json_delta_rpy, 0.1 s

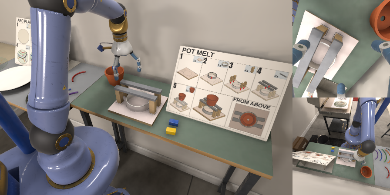R 390 296 156, 0 -1 -100, 83 56 0, 119, tips 0 -68 147, 58 33 147, -58 33 147. Base. Camera 131 -397 606, 36 67 -65, 87 -49 -3

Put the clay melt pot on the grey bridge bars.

{"arm": {"position": {"x": -0.2, "y": 22.9, "z": -0.5}, "grip": 0.93}}
